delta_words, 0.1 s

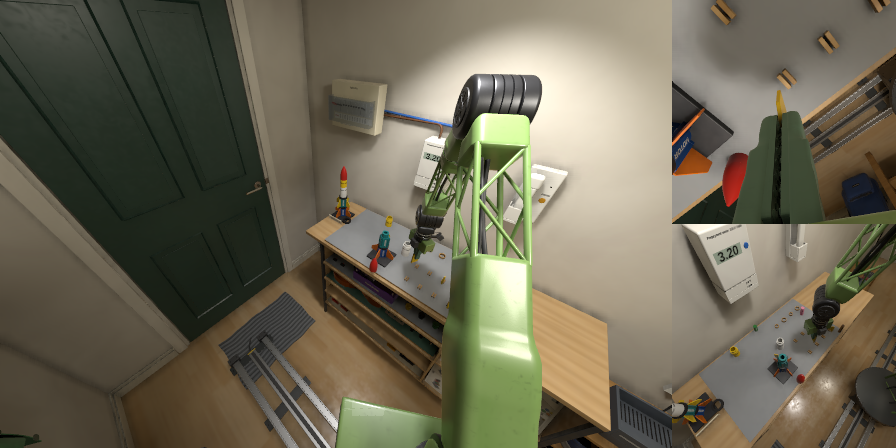R 366 772 701, 0 100 -1, 34 -1 -94, 2. Base. Camera 931, 0 63 78, 100 0 0

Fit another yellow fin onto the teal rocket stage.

R left 21 up 11 away 32 cw 16 close 2
